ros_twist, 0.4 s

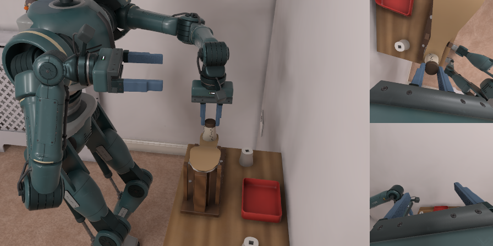R 403 -313 1260, 95 30 -7, 30 -96 0, 110. L 480 -87 1003, -2 1 -100, -98 -19 1, 30. Base. Camera 627 -955 1594, -21 80 -56, 97 25 0

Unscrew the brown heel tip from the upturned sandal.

right_twist: {linear: {x: 0.000, y: 0.000, z: 0.000}, angular: {x: 0.00, y: 0.00, z: 0.00}}
right_gripper: {position: 0.110}
left_twist: {linear: {x: 0.000, y: 0.000, z: 0.000}, angular: {x: 0.02, y: 0.00, z: 2.21}}
left_gripper: {position: 0.015}
cmd_vel: {linear: {x: 0.000, y: 0.000}, angular: {z: 0.000}}
